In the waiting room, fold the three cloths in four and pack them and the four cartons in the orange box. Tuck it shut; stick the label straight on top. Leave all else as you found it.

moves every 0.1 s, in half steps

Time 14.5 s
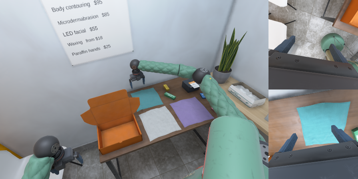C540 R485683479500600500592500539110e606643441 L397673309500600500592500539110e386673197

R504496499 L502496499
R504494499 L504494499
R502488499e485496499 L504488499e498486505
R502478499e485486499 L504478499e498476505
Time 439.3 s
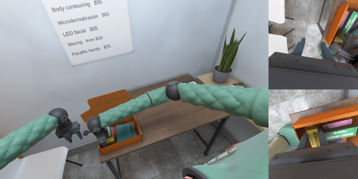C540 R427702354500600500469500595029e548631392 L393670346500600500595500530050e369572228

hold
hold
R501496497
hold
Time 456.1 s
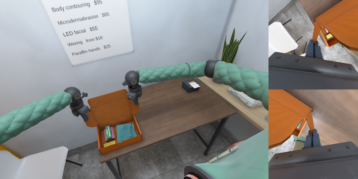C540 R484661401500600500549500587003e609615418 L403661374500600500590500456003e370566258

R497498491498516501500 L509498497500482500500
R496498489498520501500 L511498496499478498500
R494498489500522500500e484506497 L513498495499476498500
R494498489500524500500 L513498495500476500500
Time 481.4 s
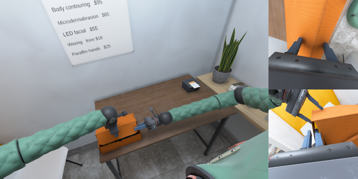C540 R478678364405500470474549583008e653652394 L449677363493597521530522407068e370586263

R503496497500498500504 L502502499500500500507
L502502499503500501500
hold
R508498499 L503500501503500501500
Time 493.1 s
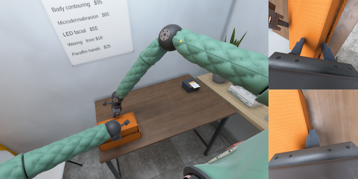C540 R435700404467594490470500595000e538554398 L448686365485588546527548416056e371595259

L505502496490502497500
L504502494488500496505e502490518
L504502494488500496500
L504502494486500496500
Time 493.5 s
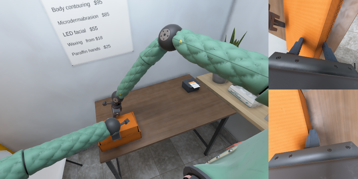C540 R435700404467594490470500595000e538554398 L448687364488591539527541413062e371593261

L506504492483500495500
L506504492483500495503
L506502492483500495500
L504502494483500495500
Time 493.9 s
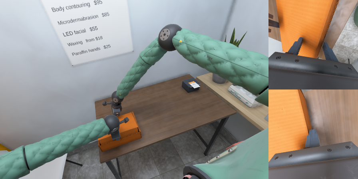C540 R435700404467594490470500595000e538554398 L448688363491595529529530409065e371591263

L504502494483500495500
L504504494485500494500
L504504494485500494500
L504504494483500495503
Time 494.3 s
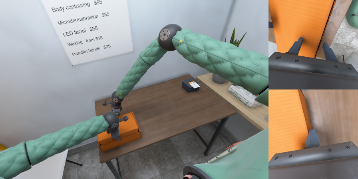C540 R435700404467594490470500595000e538554398 L449689362494598519529520406065e371591266

L504504494483500495500
L504504494483500495500e505496528
L503506497486500496500
L504508499486500496500
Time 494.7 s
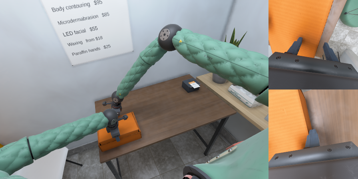C540 R435700404467594490470500595000e538554398 L449690361497600508530508405068e372589270

L503510497488500496500
L503510497490500497500
L503512497
L503512497
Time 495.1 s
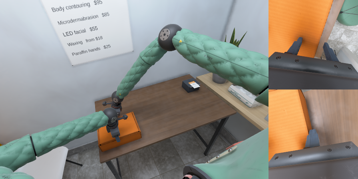C540 R435700404467594490470500595000e538554398 L449693361500600501530502405068e373590272

L503510497
L504506499
L504504499
hold
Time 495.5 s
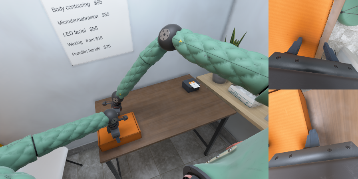C540 R435700404467594490470500595000e538554398 L449694361499600502530502405068e373591273

hold
L502500499
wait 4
L501500497498500501500
hold
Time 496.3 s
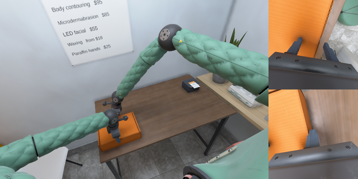C540 R435700404467594490470500595000e538554398 L449695361499600501530501405068e373591273

L501502497497500499500
L503502497
L503502497
L503502497
L503504497497500499500
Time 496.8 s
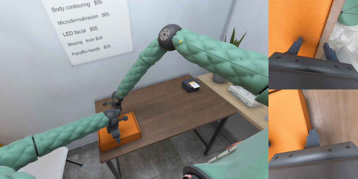C540 R435700404467594490470500595000e538554398 L449695361500600501530501405068e373592273

hold
hold
R504496499 L502498499500500500500
hold
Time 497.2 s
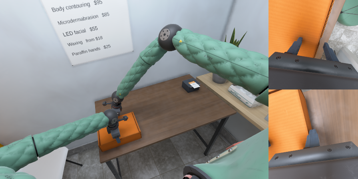C540 R435700404467594490470500595000e538554398 L449695361500600501530501405068e373592273

hold
hold
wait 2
R501478504 L502490499
R504458511500500500510 L502482499500500500496
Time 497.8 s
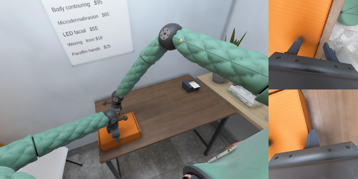C540 R435698405467594490470500595000e539553398 L449694361500600501530501405068e373591273

R508436518500500500507 L500470500
R515430520498502501508 L500464500498500501491
R526430521496510508500 L496460501
R538444517492518513500 L494464502498500501493
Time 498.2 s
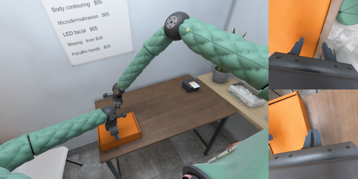C540 R439685409464593490475501597006e546543401 L448688361500600500530500405052e372589271

R551456514491522516500 L491468503
R561458517489524518500 L487470506500500500493
R572462518489524518500 L484472510
R581464519489524518503 L481472511501500502492
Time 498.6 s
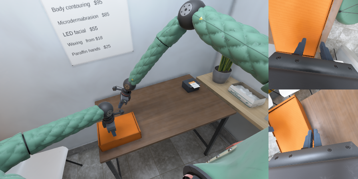C540 R452677413451587491491505599008e561535407 L445682363500600500530500405037e372586269

R588468516489522518500 L477474512
R594470520489524518500 L471474514500498500493e501488502
R593474519489524517500 L470476517e498484501
R593478519489524517500 L464478519500500500493
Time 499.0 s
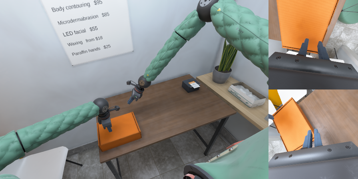C540 R471672416439579494507513599008e584531413 L438678367500600500531500405023e371583268

R589484518489524518500 L464484519
R583484520489524518505 L459484523500500500494
R581492519489524518500 L459488523
R574494519489524518503e624570527 L460490520501500502497
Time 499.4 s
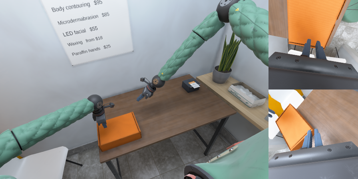C540 R487670420429570501522522595013e609535419 L430675372500600500530500405014e371582266

R572494518489524518500e631580523 L467494516
R567494517489522517500e628582515 L477496512
R543496508493514511500e575564508
hold
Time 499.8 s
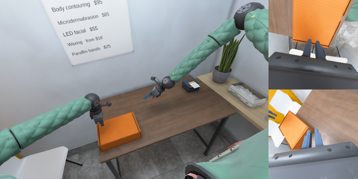C540 R498669423423563507532530590011e633547421 L426674374500600500530500405014e371581266

R499496498 L499498498
hold
hold
hold
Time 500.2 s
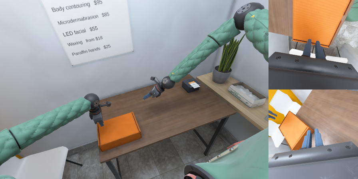C540 R498669423423563507532530590011e633548421 L425675374500600500530500405014e371581266

hold
hold
hold
R511496501499504503500
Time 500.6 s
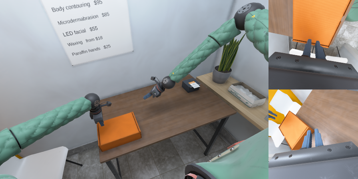C540 R498669423423563507532530590011e634548421 L426675374500600500530500405014e371581266

R522496503496508506500
R538496506495514510500
R552496510493518515500
R560494513491522518500
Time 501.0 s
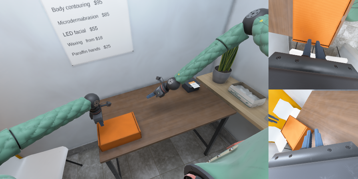C540 R504669424420558511538535586011e646555420 L425675374500600500530500405014e371581266

R564496514489524518503e612592480
R564494514489524518500e609592473
R564496514489524518500
R564498514489524518500
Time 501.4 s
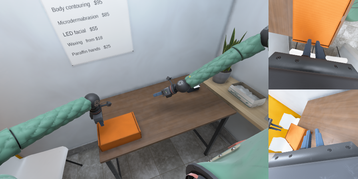C540 R519669428415548523547548574014e669571414 L425675374500600500530500405014e371581266

R565498518489524518500
R565496518491524518500e582572455
R565496518491524518500e575566453
R563498518489524518500e568566451
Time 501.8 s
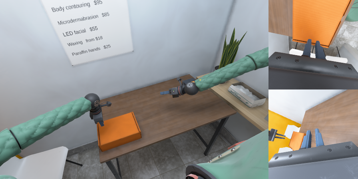C540 R533668431415539535552559561014e688585403 L426675374500600500530500405014e371581266

R563498518489524518503e563558451
R566500519489524518500e557552451
R566500519491524518500e549546453
R567500521491524518500e544540455
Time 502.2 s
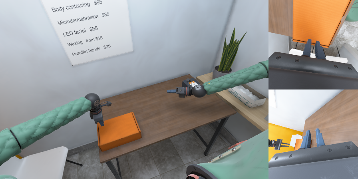C540 R546669436418532547554570547017e702595392 L426675374500600500530500405014e371581266

R567500521489524518500e541530458
R567498523489524518500
R563500523491522518500e534532458
R553502520493520515500e529534462
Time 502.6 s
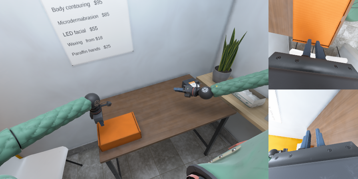C540 R560669441423525558551579533017e712600381 L426675374500600500530500405014e371581266

R541502513496514512500e516530473
R534500512497512510500e513528476
R534500512494512508503e512530475
R531502510494512508500e515538469
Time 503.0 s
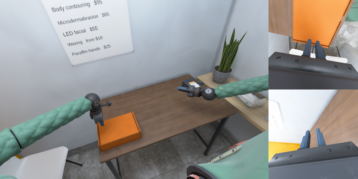C540 R567670443427522564548584526020e717605374 L426675374500600500530500405014e371581266

R531502510496512508500e514546466
R531504510496512508500e512546466
R533502510496512508500e512542466
R531504510496510508500e509546465
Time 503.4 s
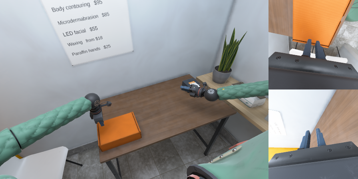C540 R574671446431520569545587519020e721612366 L426675374500600500530500405014e371581266

R531506510494510508500e508548463
R532508512495512510500e507548464
R534508512497512510500e504548463
R534510512496512508500e503552461
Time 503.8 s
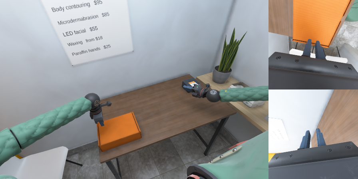C540 R580673449435519574541590513020e723620358 L426675374500600500530500405014e371581267

R538512512494514508500e503558454
R543514515495514510500e500560451
R546518516494516513500e499562448
R556524521493520515500e494574439
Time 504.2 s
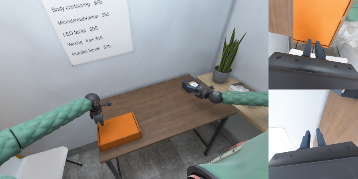C540 R589677452442518579534594504020e725630347 L426675374500600500530500405014e371581267

R563530523493522515503e488582430
R571534526491524516500e483586426
R573536528489524518500e477586428
R573540528491524518500e469590428
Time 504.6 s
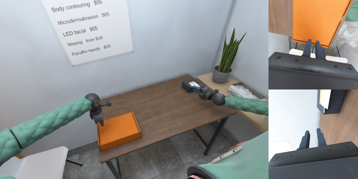C540 R604685458453517587522597493023e723646331 L426675374500600500530500405014e371581267

R571542528491526516500e459592430
R569542527491524516500e450592430
R562536525493522515500e448582442
R551530518494518513500e451568456
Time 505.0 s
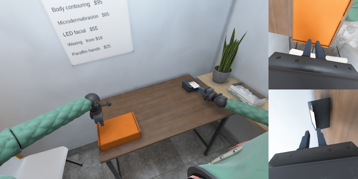C540 R618694464466518592510598484023e715663315 L426675374500600500530500405014e371581267

R536520513494512508500e459550472
R520510508498508505500e473530488
R507502502e486514503
Re494504508
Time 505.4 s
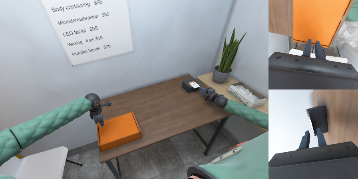C540 R622696465470519593506598482023e710670310 L426675374500600500530500405014e371581267

hold
hold
hold
R499496498
hold
R499496498
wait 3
R498498501e487512505
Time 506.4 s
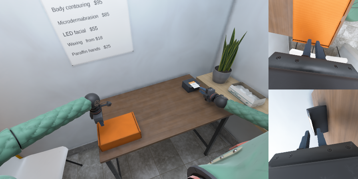C540 R621696465470519593506598482023e710670310 L426675374500600500530500405014e371581267

R498500505503500501500e475524500
R496500508504500501500e470528500
R497498510504500501500e471526502
R497498510504500501500e469526502
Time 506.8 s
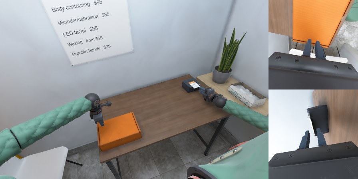C540 R621696467469516594505599484023e705675309 L426675374500600500530500405014e371581267

R497500510505500502497
R497500510
R497498510504500501500
R497498510504500501500
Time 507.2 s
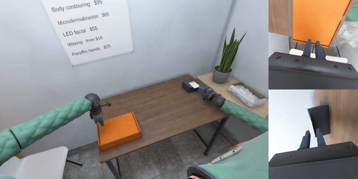C540 R620697469469513594504599487020e700679308 L426675374500600500530500405014e371581267

R496500508505500502500
R497498510505500502497e470524504
R497498510e475516509
R497498510500500500500e484508514
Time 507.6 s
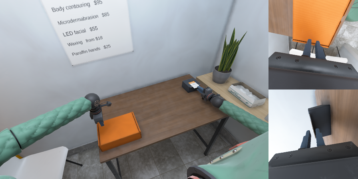C540 R619697472469510595503599490017e695683308 L426675374500600500530500405014e371581267

R497498510
R497500510500500500497
R497498510
R497498510
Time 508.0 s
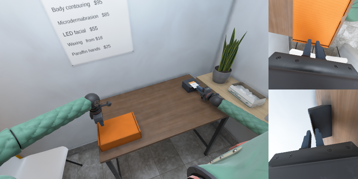C540 R618697474469511594504599490014e693684310 L426675374500600500530500405014e371581267

R497498510e487506517
R497498510e486508515
R497498510e486506515
R499498509e487506517
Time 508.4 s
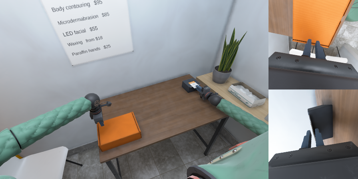C540 R618698476469511594503599490014e691685312 L426675374500600500530500405014e371581267

R499498504e489504512
Re493504511
hold
hold
hold
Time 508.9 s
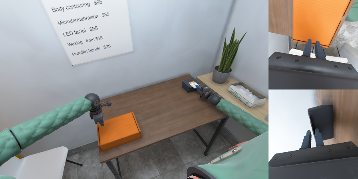C540 R617698477469511594503599490014e691685312 L426675374500600500530500405014e371581267

hold
hold
R502498499
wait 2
R502498499500500500496
hold
R501498497500500500496
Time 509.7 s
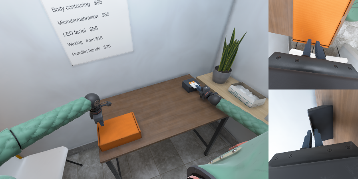C540 R618698477469511594504599490010e691685312 L426675374500600500530500405014e371581267

R501496497500500500497
hold
R501496497500500500497
R499498498
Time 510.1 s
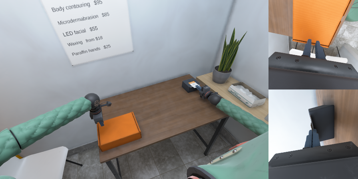C540 R618697477469510595503599490000e691685312 L426675374500600500530500405014e371581267

hold
hold
R501504497
R501502497
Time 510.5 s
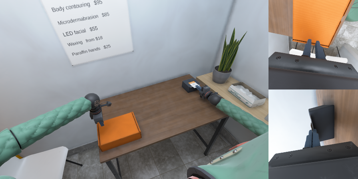C540 R618697477469510595503600491000e690686312 L426675374500600500530500405014e371581267

R502498495
R503496490
R504492488
R506488485
